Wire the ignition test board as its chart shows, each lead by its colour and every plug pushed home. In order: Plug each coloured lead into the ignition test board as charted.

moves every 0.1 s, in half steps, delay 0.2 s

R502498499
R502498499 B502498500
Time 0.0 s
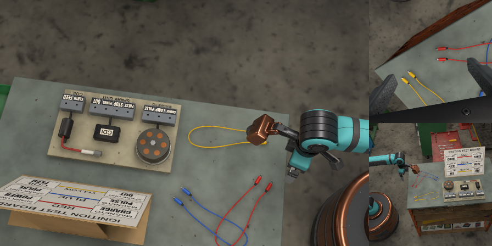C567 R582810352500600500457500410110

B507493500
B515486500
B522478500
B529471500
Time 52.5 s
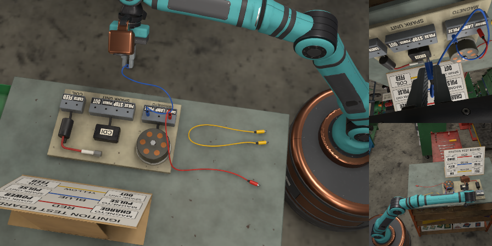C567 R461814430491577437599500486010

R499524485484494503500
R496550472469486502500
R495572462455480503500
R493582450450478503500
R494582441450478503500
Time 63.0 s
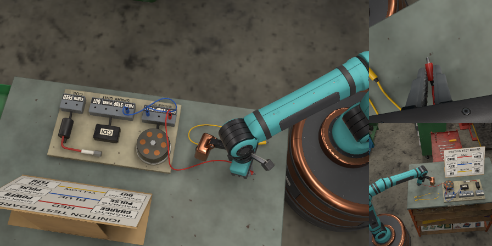C567 R552844360518598492467499406011

R396414609515476560500
R389422607514474557500
R386426604510474554500
R379434600509472550500
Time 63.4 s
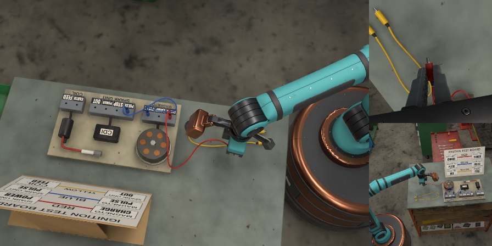C567 R540833373491600501477499403011

R373438598507472549500
R370444593504470547500
R365450586501470546500
R360456579499468545500
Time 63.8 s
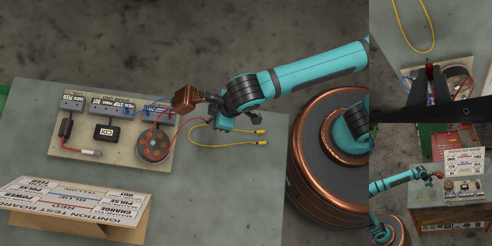C567 R519822390462593502493499400011

R353460571498466543500
R351468564496464542500
R348476556494462542500
R345486547491460539500
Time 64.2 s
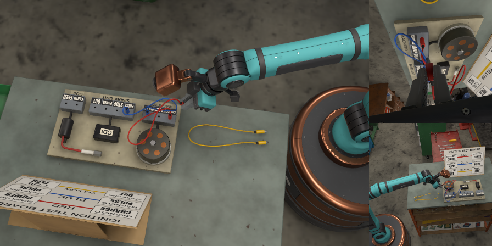C567 R498815401444582493511499401011

R345496540491458539500
R344508532487454536500
R347522524485450535500
R355538515484446533500
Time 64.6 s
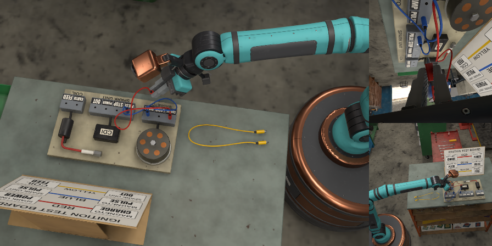C567 R478814407433571479529499404011

R365556509482442532500
R385574505480440528500
R405588502481442524500
R432592501483452519500
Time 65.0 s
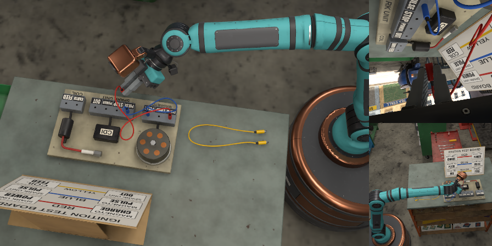C567 R456819410431558456554499416011

R457586498488464513500
R477568500492476507500
R489548500495486504500
hold
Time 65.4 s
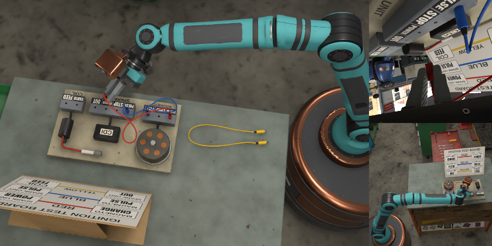C567 R443834410442546433575500434011

hold
hold
R503498501
hold
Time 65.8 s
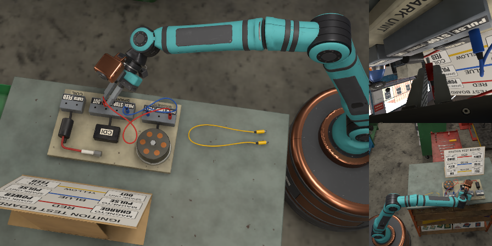C567 R441839410444544430578500438011

hold
R502504499
R501510497
R501514497
R501514497
R502512499
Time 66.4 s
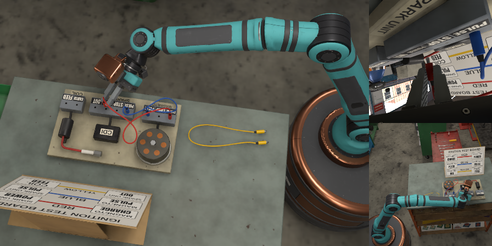C567 R441840410444544430578499438011

R502512499
R503516501
R503520501
R503522501502500499500
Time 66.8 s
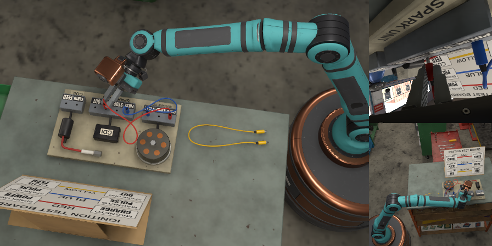C567 R441842409444544430578500438011

R503524501
R503522501
hold
R503506501
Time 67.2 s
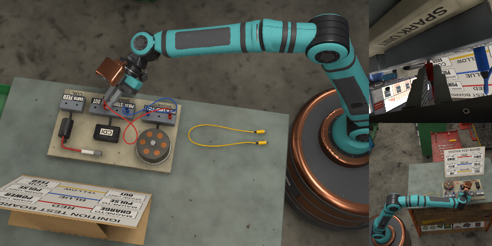C567 R441844409443543430578500438011

R503500501
R503498501
R503496501
hold
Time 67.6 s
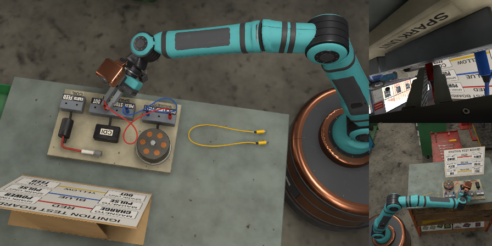C567 R441844409444543430578500438011

hold
hold
hold
hold
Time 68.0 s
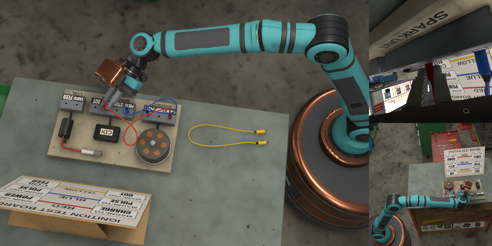C567 R441844409444544430578500438011

hold
hold
hold
R503496501500500500510
hold
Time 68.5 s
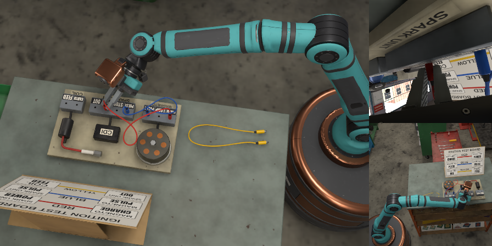C567 R441844409444544430578500438011

hold
R503496501
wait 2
R512488509502500499500
R521478518
R542458534507504495500
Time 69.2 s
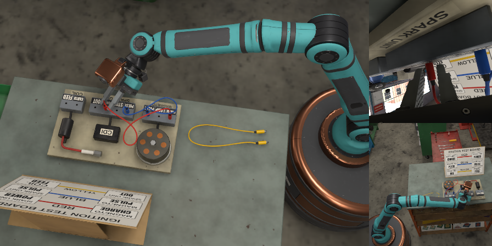C567 R441844409444544430578500438021

R562440550511508490500
R586424558520512484500
R605418558524516479507
R621420548529520473500
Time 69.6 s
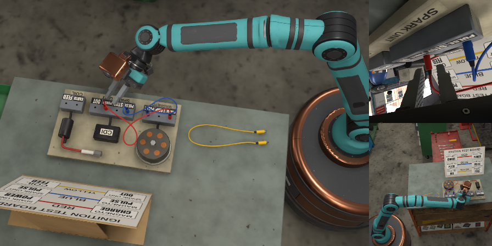C567 R449838416444550434576500435021

R632426536532524470500
R640434523533524467500
R648440509534524465500
R651448495532524463500
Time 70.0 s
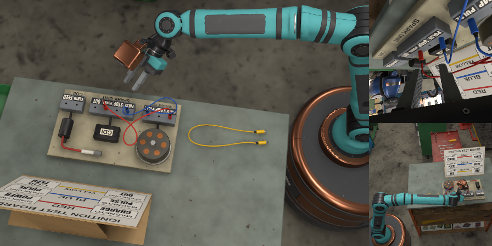C567 R467826422446567448569500427028

R653456484532524463500
R655464471529524462500
R655472460529524462500
R657480451526524461500
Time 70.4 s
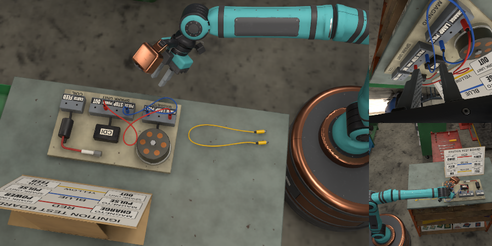C567 R490820420455583467559500420028

R656488445524524460500
R654496439524522460500
R652504433523522458500
R651512429523522456500
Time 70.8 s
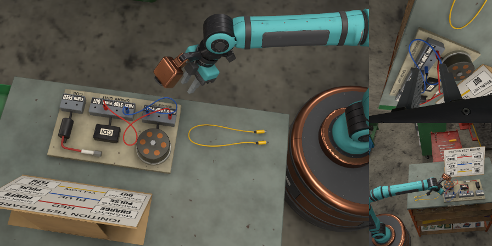C567 R510818413468593481550500413028

R650520426520524455500
R647532423519526451500
R642542422518528449500
R636558422519528445500
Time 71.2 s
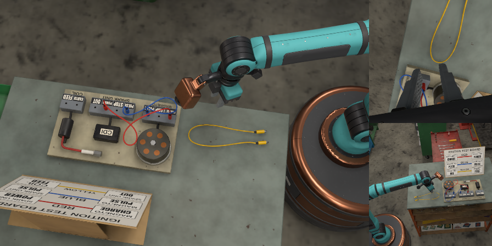C567 R532820403487599495539500408028

R626572426517530441500
R610586433514530438500
R591590445512530438500
R564580460507524449500
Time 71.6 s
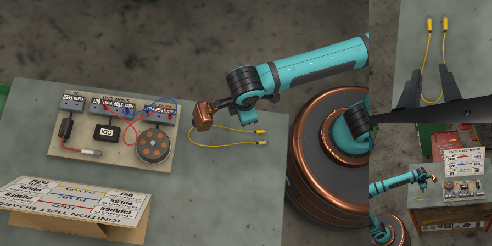C567 R552829391515599504525501403028

R542562475505518460500
R525538487
R513518493502506487500
hold
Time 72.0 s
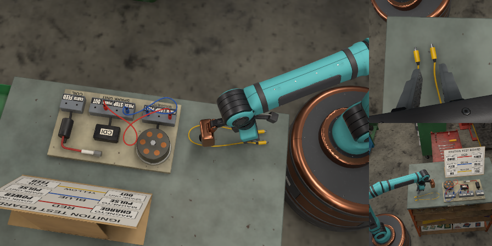C567 R561840385540591505512500401028

R504500499
hold
hold
R509510501
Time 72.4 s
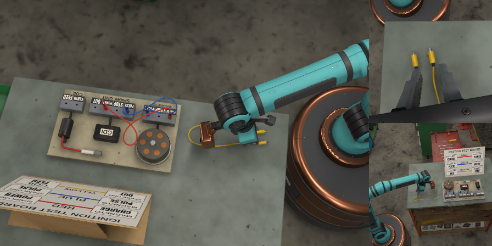C567 R562842385544590505510501401028

R515522501498500501500
R528546501
R535566503498502501500
R537574502
R530572502
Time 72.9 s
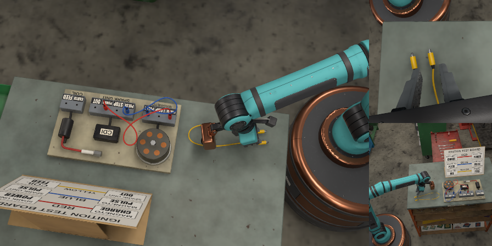C567 R564845385544590505510500401028

R522554501
R513538502
R509520501
R507512502
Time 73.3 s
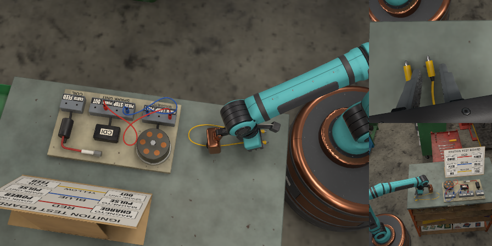C567 R568856385544590504510500400028

hold
hold
hold
R503498501500500500472
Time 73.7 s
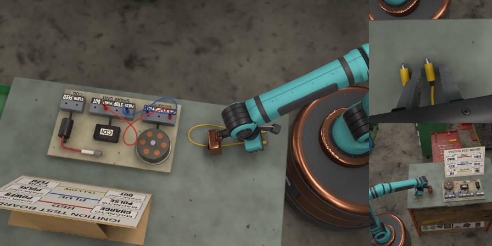C567 R569859385544590504510500400028

hold
hold
hold
hold
hold
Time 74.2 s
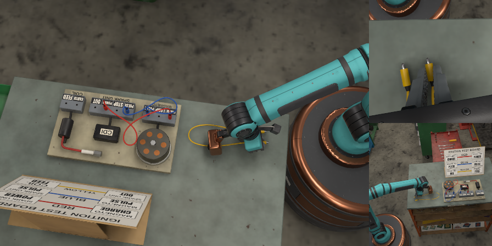C567 R569859385544590504510500400010

R496486501499500503500
R491472503498498507500
R475444507497496520500
R457422509496494536500
R431406514493490551500
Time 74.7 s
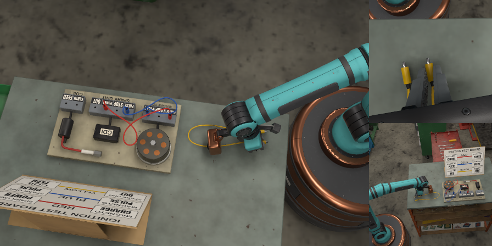C567 R568857385542591504510499400010

R405398519490488563500
R383400524490484567500
R370402527488482568500
R359408529487482566500
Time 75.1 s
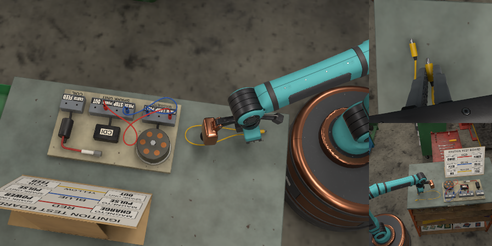C567 R555842388514599501516499401010

R354416531488482562500
R350422532486482556500
R346428533486480551500
R344436532486480550500
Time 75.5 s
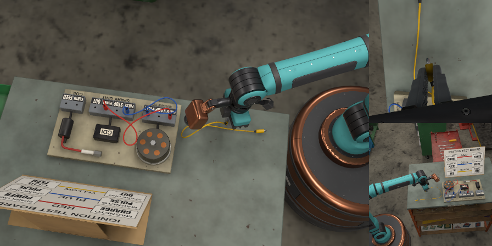C567 R534830392483598494526499403010

R342440533485480548500
R342446533486480543500
R342452533485478541500
R342458533484476540500
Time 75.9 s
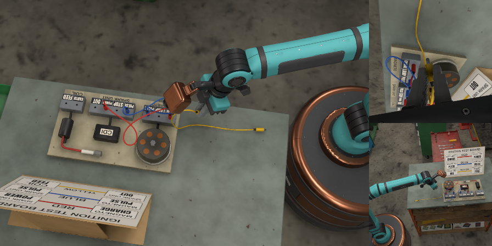C567 R513822396464592485535499406010

R342464533482476538500
R340470533481474536500
R340476533480474535500
R340486533480470533500
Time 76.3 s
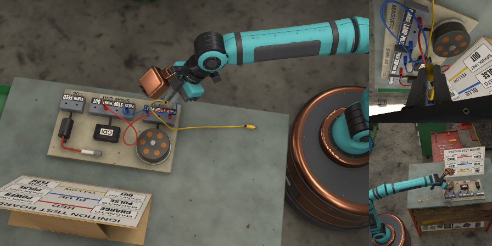C567 R489815400449582473546499411010

R344496532480468533500
R346508531477466531500
R349520530477464530500
R357540527474460528500
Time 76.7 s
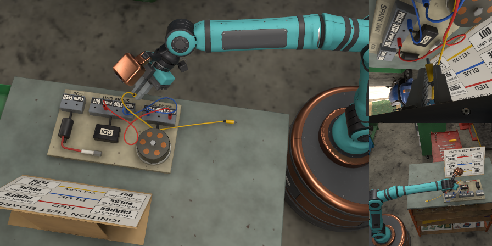C567 R462814405442568454562499421010

R369558525473456526500
R388578520474454522500
R410590517477456519500
R438594511481462513500
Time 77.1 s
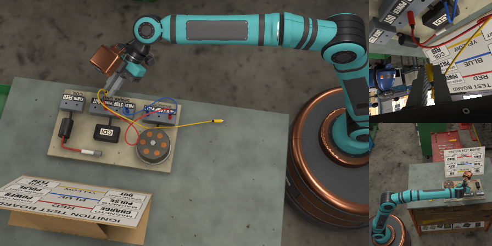C567 R442821409446553435577500436010

R460590506486472509500
R478570504491482505500
R491550503494490502500
R496526501
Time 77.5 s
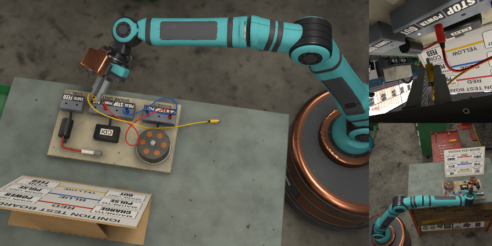C567 R433835410456545422587500450010

hold
R500504500
hold
hold
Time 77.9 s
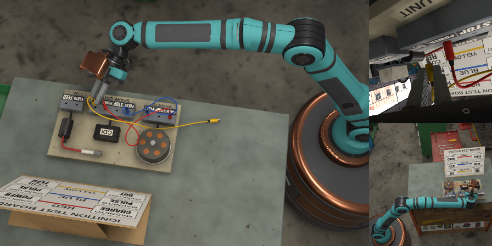C567 R432839411457544421588499452010

hold
hold
hold
hold
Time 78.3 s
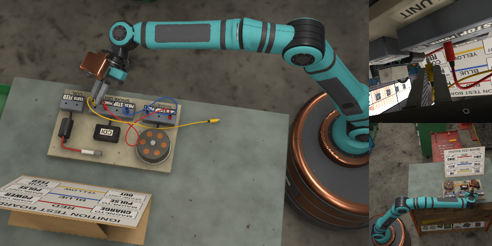C567 R432839410457544421588499452010

hold
hold
hold
hold
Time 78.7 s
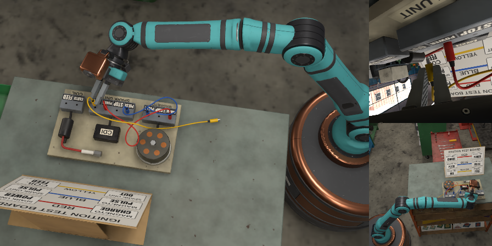C567 R432839410457544421588499452010

hold
R503502501501500502500
R503510503
R503512503
R503512501
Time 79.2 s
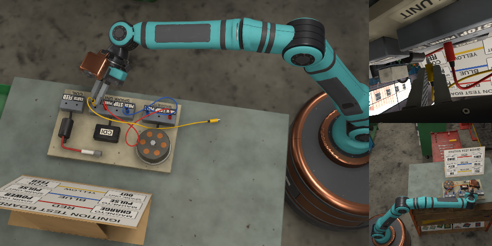C567 R432840411457544421588500452010

R503512501
R503512501
R503516501
R503518501
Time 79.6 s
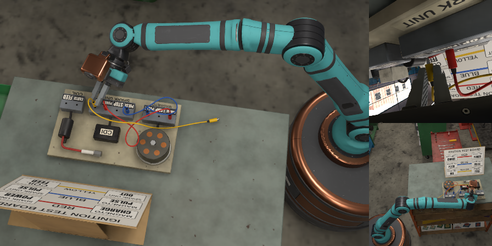C567 R432842411457544421588500452010

R503522501
R503526501
R503522501
hold
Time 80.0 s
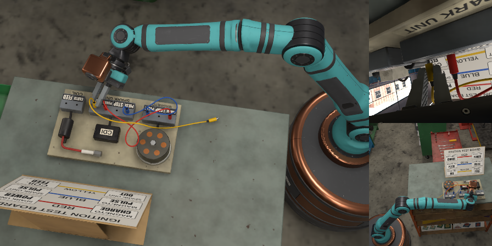C567 R432843411456542420588501452010

R502514499
R502508499505498496500
R502504499
hold
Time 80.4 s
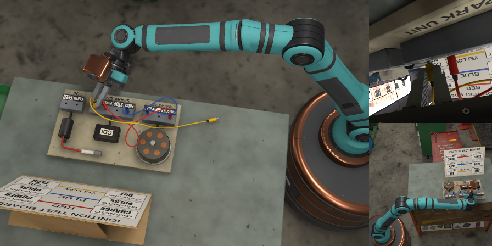C567 R432844411456541420588501452010

R502502499
hold
hold
R503510501
R503516501
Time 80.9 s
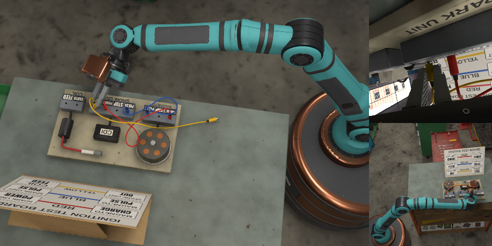C567 R432844411457543421588500453010

R503522501
R503526501
hold
hold
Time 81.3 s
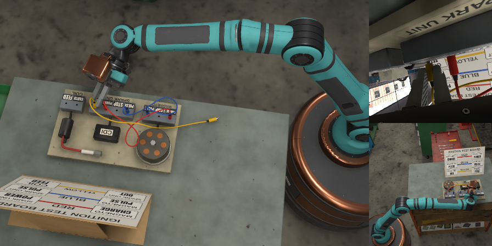C567 R432844411456542420588501453010

R502516499
R502508499
R502504499
R502502499
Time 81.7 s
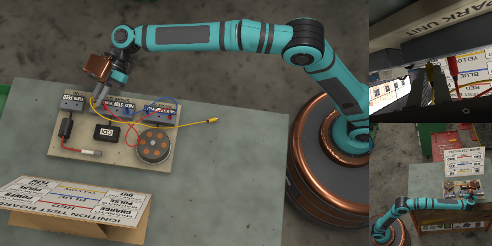C567 R432844411456541420588501453010

hold
hold
hold
hold
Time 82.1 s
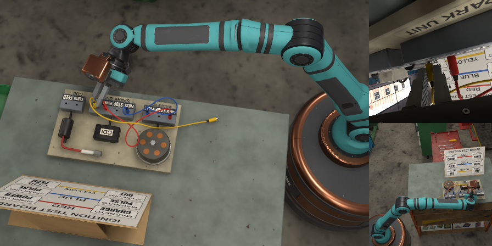C567 R432844411457543421588500453010

R502490499
R502478499
R502468499
R503458501
R503466501
hold
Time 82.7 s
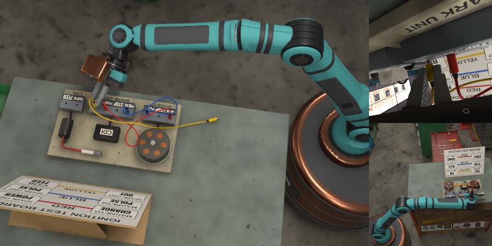C567 R432841411458544421588500453010

hold
hold
hold
hold
